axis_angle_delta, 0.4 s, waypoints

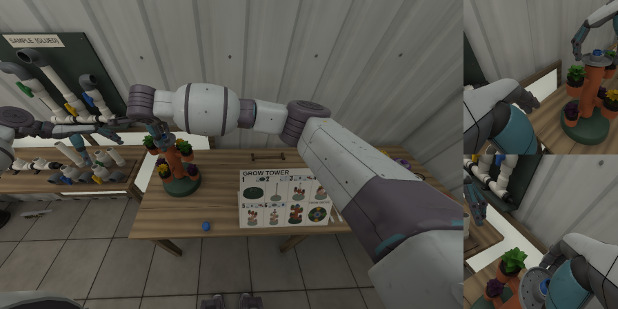R 626 269 336, 0 0 -100, 97 26 0, 87, tips 22 3 153, 29 110 155, 6 111 155. L 613 539 282, -21 -37 -90, -87 50 0, 119, tips 22 14 152, 30 -130 154, 6 -130 154. Base. Camera 133 -3 785, 66 -2 -75, -4 -100 0

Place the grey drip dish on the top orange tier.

right position: -2.0 -0.9 5.0; rotation: 0.00 -0.01 1.00 6.7; gripper: 8.8; thumb: 0.0 0.1 0.0; index: 0.0 0.1 0.0; middle: 0.0 -0.1 0.0
left position: 0.0 -0.1 0.0; rotation: 1.00 -0.04 0.04 0.4
base: 0.0 0.0 0.0
